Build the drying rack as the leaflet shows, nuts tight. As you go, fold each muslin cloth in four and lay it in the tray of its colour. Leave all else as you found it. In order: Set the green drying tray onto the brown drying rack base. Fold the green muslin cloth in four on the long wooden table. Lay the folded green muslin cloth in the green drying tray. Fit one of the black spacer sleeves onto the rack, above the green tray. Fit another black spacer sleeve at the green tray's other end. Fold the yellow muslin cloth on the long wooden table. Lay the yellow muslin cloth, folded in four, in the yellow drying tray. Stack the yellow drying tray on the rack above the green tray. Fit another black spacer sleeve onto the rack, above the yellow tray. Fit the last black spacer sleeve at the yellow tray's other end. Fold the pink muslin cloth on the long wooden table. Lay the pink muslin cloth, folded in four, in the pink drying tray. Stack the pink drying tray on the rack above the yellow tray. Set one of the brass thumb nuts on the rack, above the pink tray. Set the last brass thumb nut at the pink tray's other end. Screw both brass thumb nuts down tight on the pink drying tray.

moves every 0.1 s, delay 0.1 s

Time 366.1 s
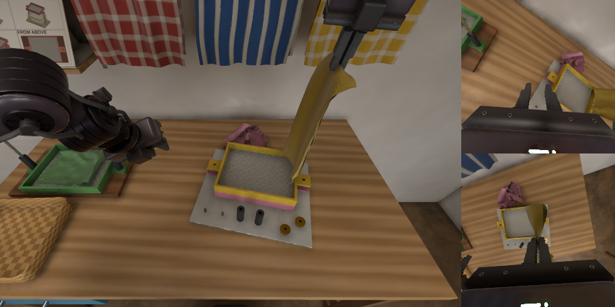C547 R552545349500599514598503478004e575487266 L456592338515582555591467525027e380539269 E500547

hold
hold
hold
hold
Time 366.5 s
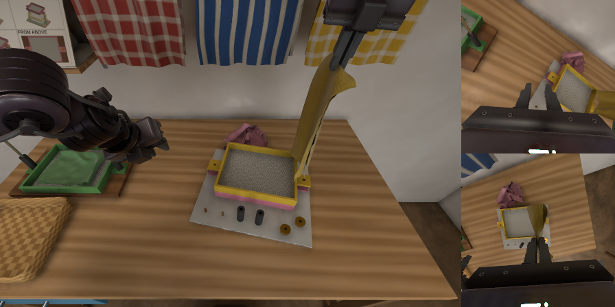C547 R552545349500599514598503478004e575487266 L456592338515582555591467525027e380539269 E500547

hold
hold
hold
hold
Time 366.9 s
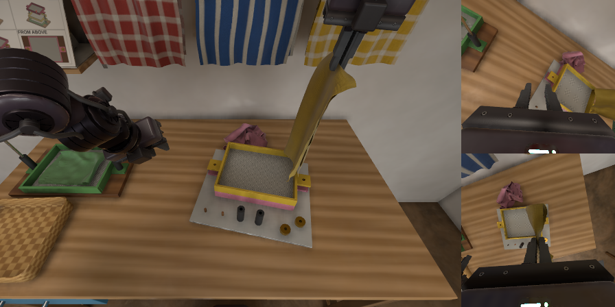C547 R552545349500599514598503478004e575487266 L456592338515582555591467525027e380539269 E500547

hold
hold
hold
hold
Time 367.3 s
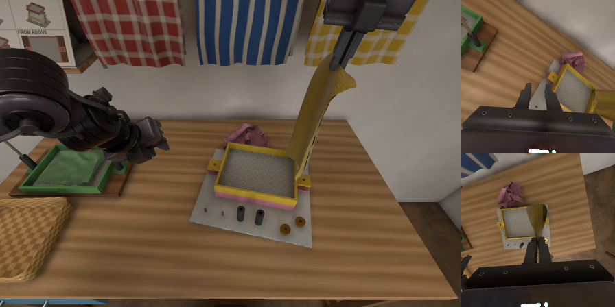C547 R552545349500599514598503478004e575487266 L456592338515582555591467525027e380539269 E500547

hold
hold
hold
hold
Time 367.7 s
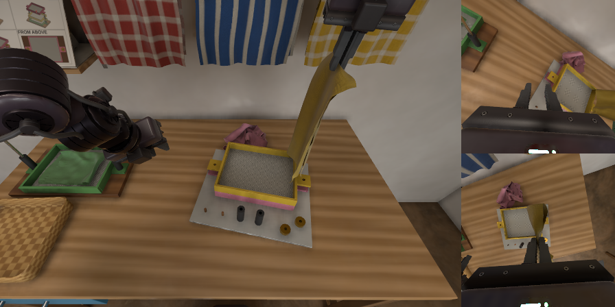C547 R552545349500599514598503478004e575487266 L456592338515582555591467525027e380539269 E500547

hold
hold
hold
hold
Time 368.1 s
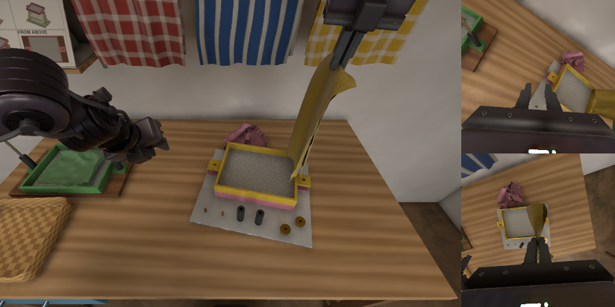C547 R552545349500599514598503478004e575487266 L456592338515582555591467525027e380539269 E500547

hold
hold
hold
hold
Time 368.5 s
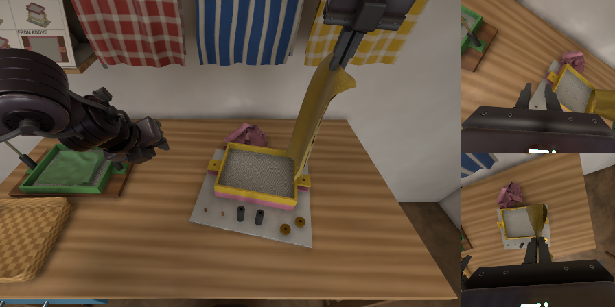C547 R552545349500599514598503478004e575487266 L456592338515582555591467525027e380539269 E500547

hold
hold
hold
hold
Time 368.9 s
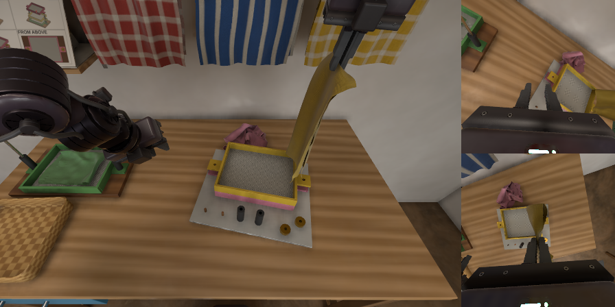C547 R552545349500599514598503478004e575487266 L456592338515582555591467525027e380539269 E500547

hold
R498501499
R494504499500500499500
R491506498500500498500
R488508498500500498500
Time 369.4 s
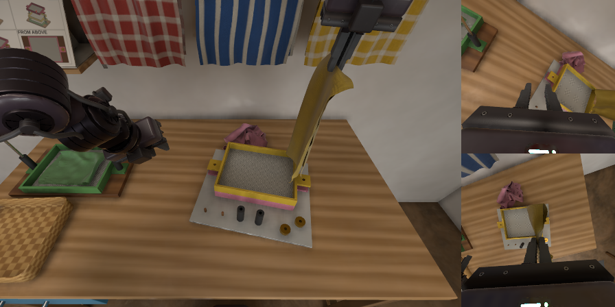C547 R552545349500599514598503478004e575487267 L456592338515582555591467525027e380539269 E500547

R488511499499500499500
R491515500
R493517500498500500500
R494517499
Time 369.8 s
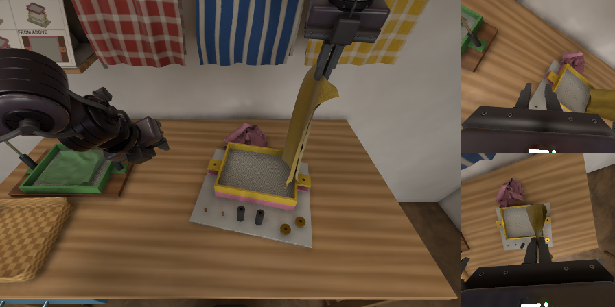C547 R547550349503599513598500478004e574488269 L456592338515582555591467525027e380539269 E500547

R492516500498500500500
R489514500498500500500
R486513501498500499500
R486512502499500498500
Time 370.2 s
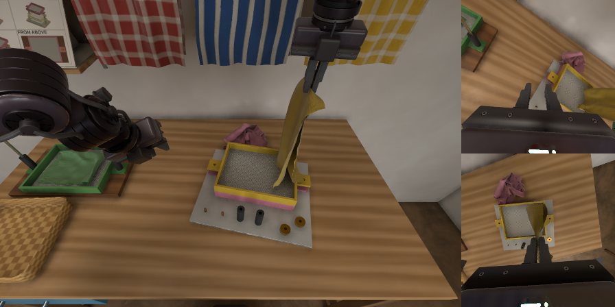C547 R542558350503600509598499478004e573491273 L456592338515582555591467525027e380539269 E500547

R486512502499500498500
R486512502498500499500
R486512502498500499500
R487512502
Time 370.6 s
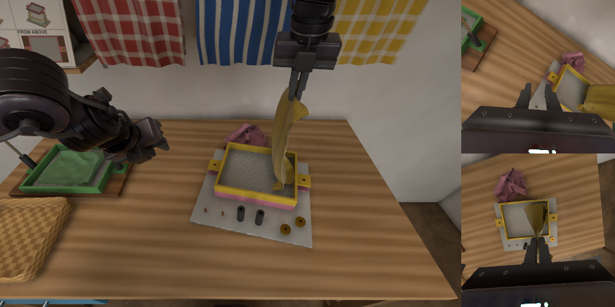C547 R536563351506600506598496479004e568493278 L456592338515582555591467525027e380539269 E500547

R487513501
R487513501500500500500
R487513501
R487513502
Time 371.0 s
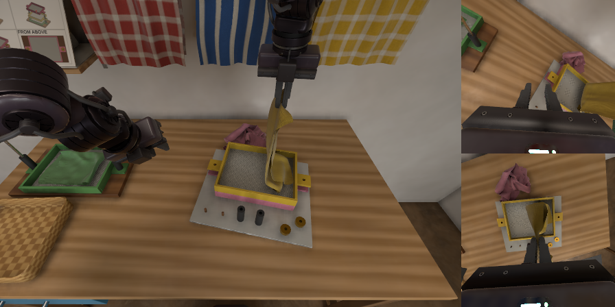C547 R529569352507600505598495479004e564495282 L456592338515582555591467525027e380539269 E500547

R487513502
R487514502499500500500
R487514502
R487513502
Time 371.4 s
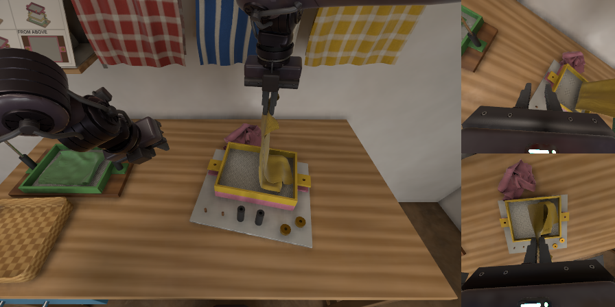C547 R523576354507600505598494479004e560498286 L456592338515582555591467525027e380539269 E500547

R487513501
R488513501500500501500
R487513502
R487513502500500501500
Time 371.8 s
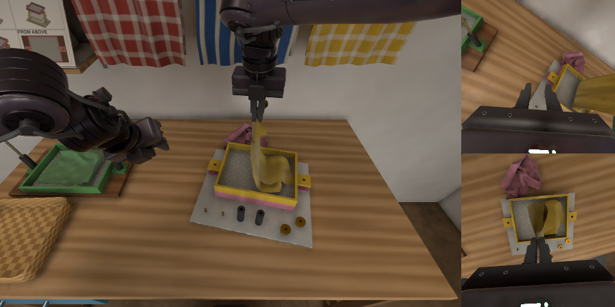C547 R517582355507600504598494479004e557502289 L456592338515582555591467525027e380539269 E500547

R487514502501500502500
R487514502
R488513501
R487513501500500501500
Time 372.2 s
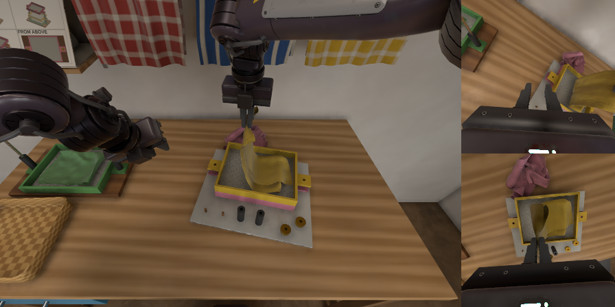C547 R511587356505600504598496479004e554506292 L456592338515582555591467525027e380539269 E500547

R486514502500500502500
R487513502501500502500
R489512501
R490511501501500501500
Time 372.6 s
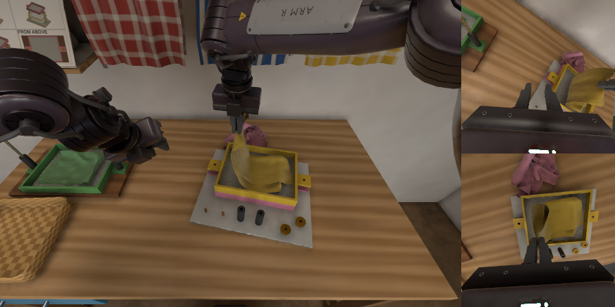C547 R505594358503600504598498479004e551510295 L456592338515582555591467525027e380539269 E500547

R492509501
R494506500500500501500
hold
hold
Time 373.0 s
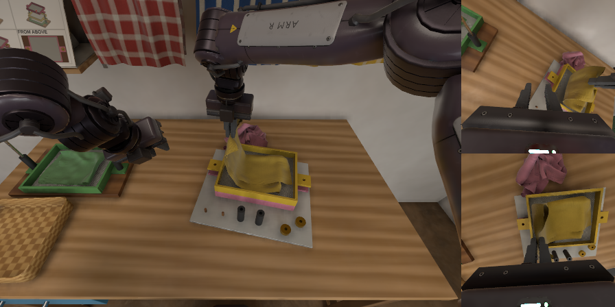C547 R500599359502600505598499479004e548513297 L456592338515582555591467525027e380539269 E500547

hold
hold
hold
R502499499
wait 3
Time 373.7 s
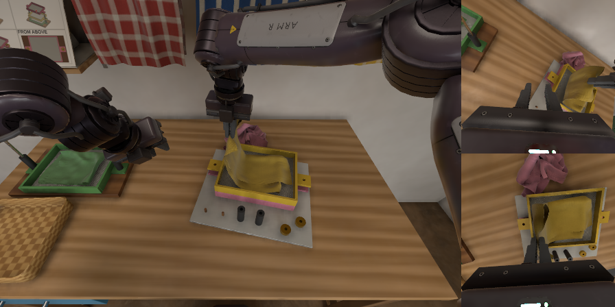C547 R500599359502600505598500479004e548513297 L456592338515582555591467525027e380539269 E500547

R504495498
R507490497
R510486497
R513483496e504490494
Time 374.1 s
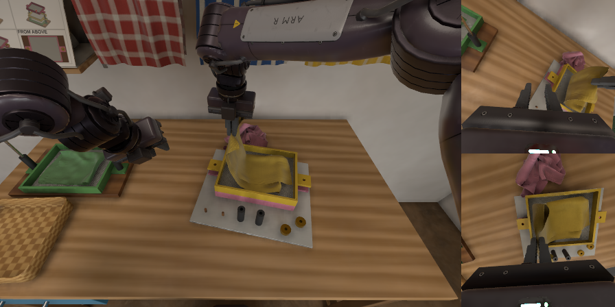C547 R502596358502600505598500479004e549512296 L456592338515582555591467525027e380539269 E500547

R515480495e506487492
R515478495
R516477495
R516477496
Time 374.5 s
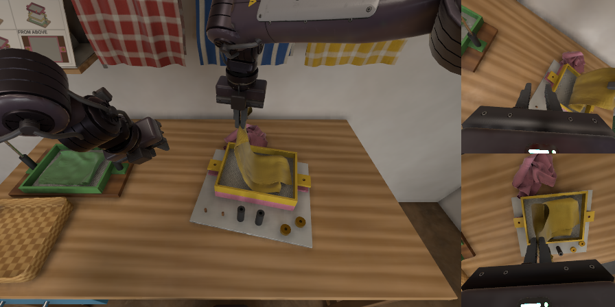C547 R508587357501600505598500479004e553506293 L456592338515582555591467525027e380539269 E500547

R517478495
R517479495
R517479495
R518479495
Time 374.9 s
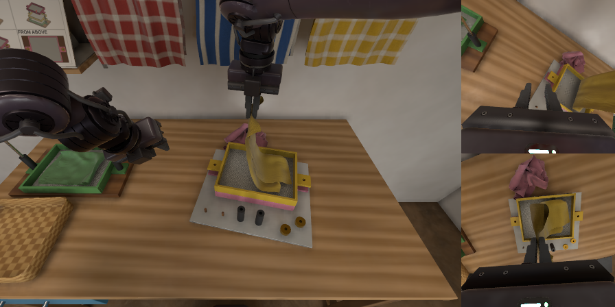C547 R514578356501600505598500479004e557501289 L456592338515582555591467525027e380539269 E500547

R518479495501500500500
R519480495
R519480494501500499500
R518480494501500499500
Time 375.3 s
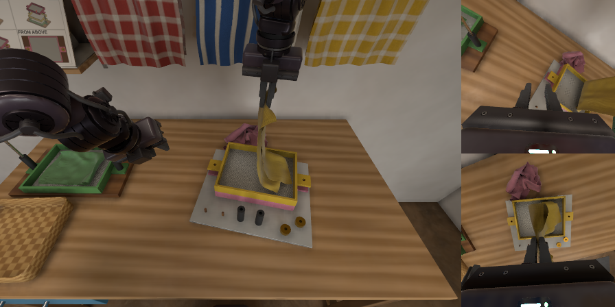C547 R522569354501600506598500479004e562497284 L456592338515582555591467525027e380539269 E500547

R518480495
R519480495501500500500
R519479495502500500500
R519479495
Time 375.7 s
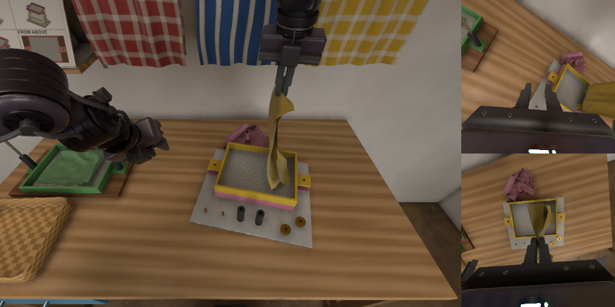C547 R530560352502600508598500479004e565493279 L456592338515582555591467525027e380539269 E500547

R519480495
R519481495501500500500
R521484494
R523487493501501499500
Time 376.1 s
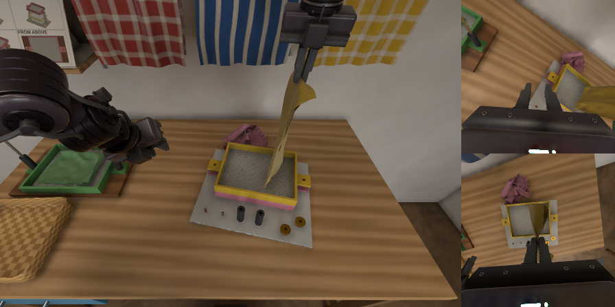C547 R537552351502600510598500479004e567490274 L456592338515582555591467525027e380539269 E500547

R525489493502501499500
R525491494e509496489
R526491493501500500500e507496489
R526491493
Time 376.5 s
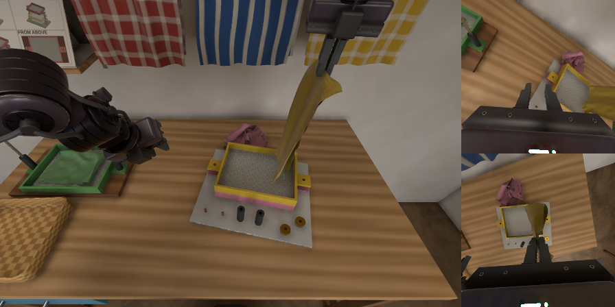C547 R548547348503599512598500478004e572487268 L456592338515582555591467525027e380539269 E500547

R525494493501500499500
R524497494
R524503494501500500500
R521510494
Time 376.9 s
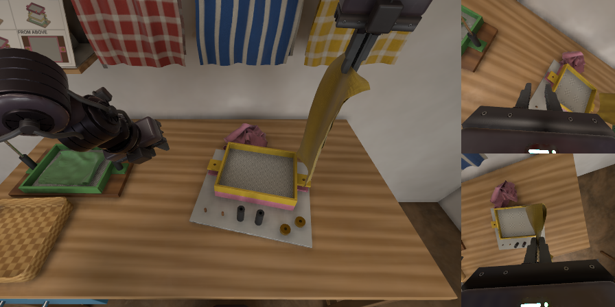C547 R557545346503599513598499479004e576486264 L456592338515582555591467525027e380539269 E500547

R515515495
R508517497
R502515499
R499511499
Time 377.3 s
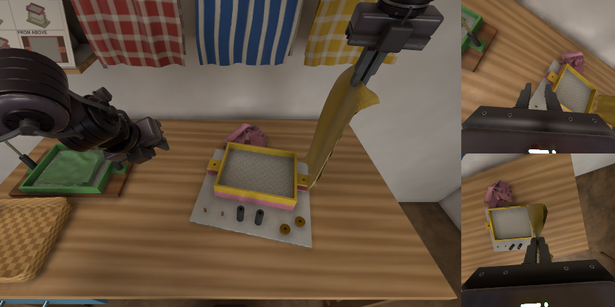C547 R564552345503599513598500479004e584488262 L455592338515582555591467525027e379539269 E500547

R499506498
hold
hold
hold
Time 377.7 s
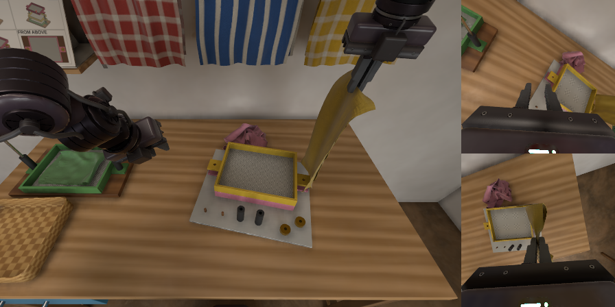C547 R564554345503599513598500479004e586490263 L456592338515582555591467525027e380539269 E500547

hold
hold
R500500499
hold
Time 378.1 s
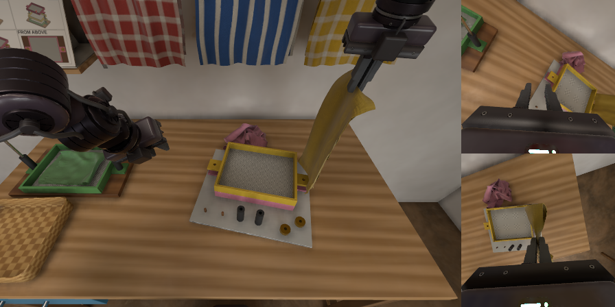C547 R564554345503599513598500479004e586489263 L456592338515582555591467525027e380539269 E500547

R500500499
hold
hold
hold
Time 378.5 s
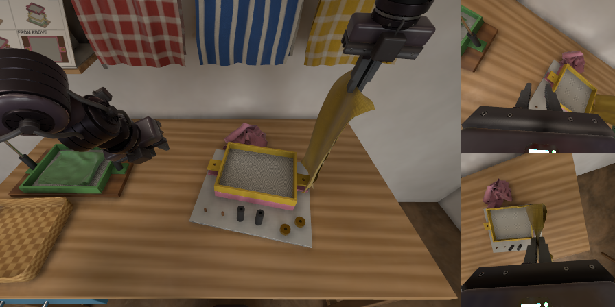C547 R564554345503599513598500479004e586490263 L456592338515582555591467525027e380539269 E500547

hold
hold
hold
hold
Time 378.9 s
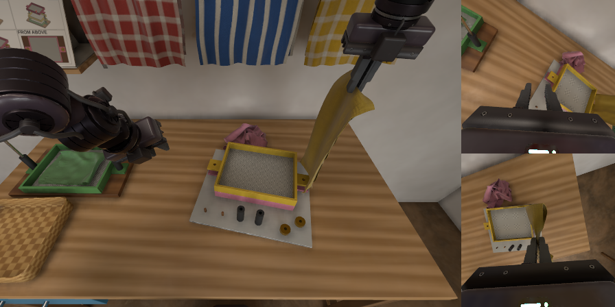C547 R564554345503599513598500479004e586490263 L456592338515582555591467525027e380539269 E500547

hold
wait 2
R497500499
R494500500
R490501501
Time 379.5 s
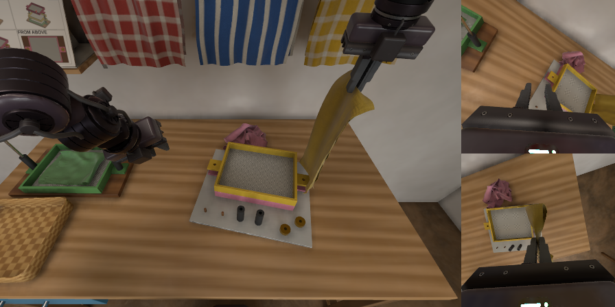C547 R563554345503599513598500479004e586490263 L456592338515582555591467525027e379539269 E500547

R487501502
R485502502
R484502502
R484503502
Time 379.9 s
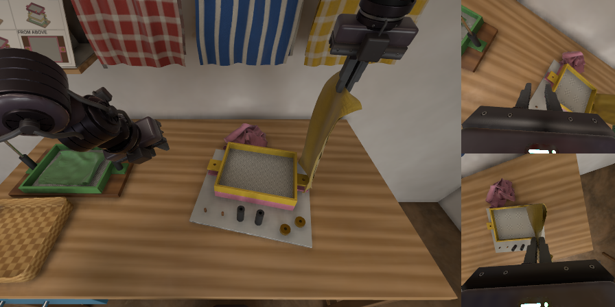C547 R559555346503599513598500479004e584490265 L456592338515582555591467525027e380539269 E500547

R485505502499500500500
R486507502499500499500
R486508502499500499500
R486508502498500499500
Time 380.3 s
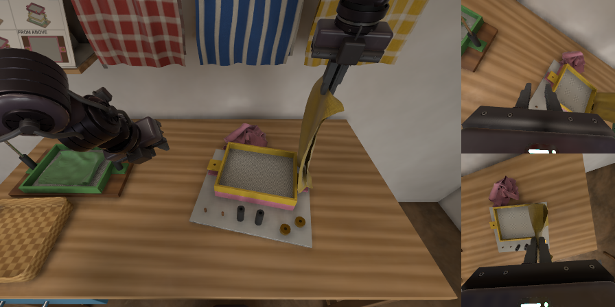C547 R551557348504599512598499479004e580490269 L456592338515582555591467525027e380539269 E500547

R487508501498500499500
R487509501
R487510502499501499500
R488510502
